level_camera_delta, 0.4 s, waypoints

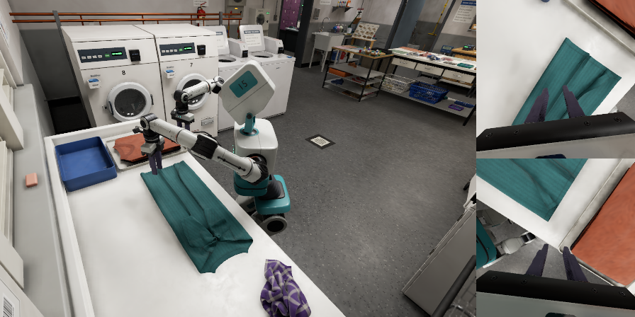R -273 760 1278, 1 100 0, -87 1 49, 39. L -351 759 969, 0 100 0, 23 0 97, 37. Base. Camera 1731, 3 57 82, 100 -6 0

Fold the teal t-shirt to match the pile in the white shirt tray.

R492513448501524501497 L454513538500447500500
